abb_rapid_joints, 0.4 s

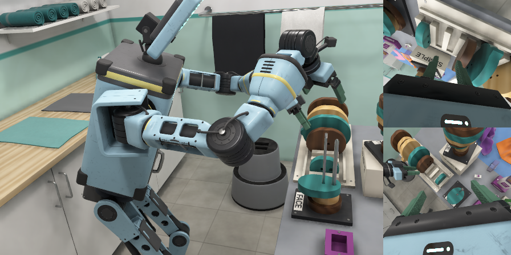R joints 110 35 -51 86 -100 93 7, 612 -182 377, 44 37 -82, 64 -77 0, 110. L joints 87 29 -60 93 56 -71 43, 630 94 148, 49 -35 -80, 26 93 -25, 41. Torso joints 447. Base. Camera 340 -1202 765, -11 90 -42, 99 7 -10
T_ROB_R: MoveAbsJ [109.8,34.6,-50.6,85.8,-100.3,93.4,7.3], vmax, fine, tool0;
T_ROB_R: g_MoveTo 110.0;
T_ROB_L: MoveAbsJ [86.7,29.4,-60.3,92.5,56.2,-71.2,43.3], vmax, fine, tool0;
T_ROB_L: g_MoveTo 41.3;
Set_torso [447.4];
Set_base [0.0,0.0,0.0];

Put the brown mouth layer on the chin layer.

T_ROB_R: MoveAbsJ [109.7,34.7,-50.7,85.8,-100.3,93.3,7.3], vmax, fine, tool0;
T_ROB_L: MoveAbsJ [91.6,30.9,-65.0,93.0,51.3,-77.1,40.7], vmax, fine, tool0;
